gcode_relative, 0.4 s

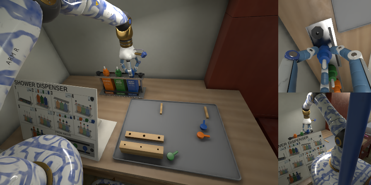R 637 -129 156, 0 0 -100, -68 73 0, 30, tips 0 -24 146, 20 11 146, -20 12 146. Base. Camera 77 -324 538, 71 21 -68, 20 -98 -9

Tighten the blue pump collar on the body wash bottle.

G91 G1 X0.2 Y0.0 Z0.1 A0.1 B0.0 C-48.1 S14.6
M100 (thumb) 0.0 5.0 -2.4
M100 (index) -6.2 -2.9 -4.1
M100 (middle) 6.5 -4.0 -4.0
